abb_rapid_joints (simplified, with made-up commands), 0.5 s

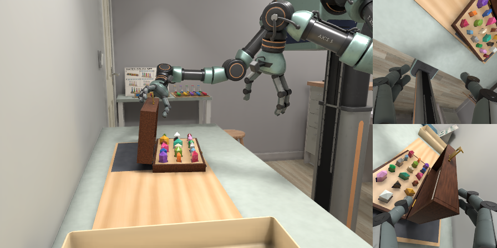R joints 33 3 59 62 -78 -37, 649 -67 167, 25 84 -49, 76 14 64, 88, tips 0 -53 146, 12 53 147, -12 52 146. L joints 0 48 130 69 -107 157, 363 282 226, 0 -26 -97, 50 -84 22, 100, tips 0 60 146, 12 -57 147, -12 -57 147. Torso joints 799. Base. Camera 725 1083 348, -17 -96 -21, -99 17 0
T_ROB_R: MoveAbsJ [33.5,2.9,59.2,62.0,-77.9,-36.9], v10, fine, tool0;
T_ROB_R: g_MoveTo 88.2;
T_ROB_R: Set_thumb [0.0,-53.2,145.6];
T_ROB_R: Set_index [11.5,52.6,146.8];
T_ROB_R: Set_middle [-11.5,51.7,146.4];
T_ROB_L: MoveAbsJ [-0.1,47.9,130.0,68.6,-106.9,156.7], v10, fine, tool0;
T_ROB_L: g_MoveTo 99.9;
T_ROB_L: Set_thumb [0.0,60.2,145.9];
T_ROB_L: Set_index [11.5,-56.8,146.9];
T_ROB_L: Set_middle [-11.5,-56.8,146.9];
Set_torso [798.8];
Set_base [0.0,0.0,0.0];

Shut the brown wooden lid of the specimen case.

T_ROB_R: MoveAbsJ [32.6,2.4,60.4,65.0,-91.1,-51.1], v150, fine, tool0;
T_ROB_R: g_MoveTo 88.1;
T_ROB_R: Set_thumb [0.0,-53.4,145.6];
T_ROB_R: Set_index [11.5,51.6,145.9];
T_ROB_R: Set_middle [-11.5,52.1,146.4];
T_ROB_L: MoveAbsJ [0.0,47.7,129.9,68.5,-107.0,156.6], v10, fine, tool0;
T_ROB_L: g_MoveTo 86.5;
T_ROB_L: Set_thumb [0.0,53.6,145.9];
T_ROB_L: Set_index [11.5,-49.3,146.8];
T_ROB_L: Set_middle [-11.5,-49.3,146.8];
Set_base [0.0,0.1,0.0];
